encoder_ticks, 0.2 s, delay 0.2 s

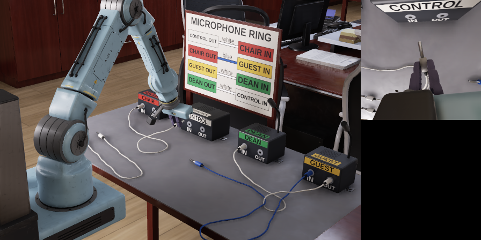R joints -14 38 -3 114 20 6 -21, 592 110 79, 39 8 -92, 19 -98 -1, 12. Torso joints 511. Base. Camera -639 -1116 814, 66 64 -39, 70 -71 1
1887,2475,2011,3344,2274,2119,1806,12,511,0,0,2048

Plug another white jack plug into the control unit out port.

1859,2546,1933,3278,2317,2129,1875,0,511,0,0,2048
